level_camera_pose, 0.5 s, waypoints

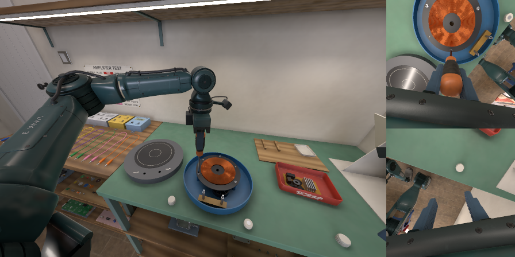R 410 306 116, 0 100 -1, 95 0 32, 54. L 22 271 360, -1 100 0, 4 0 -100, 29. Base. Camera 481, 0 51 86, 100 0 0
R602577279500600499595500532054 L505568340499600500504500400029 B500500500

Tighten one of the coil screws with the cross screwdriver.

L506569340499600500409499459000
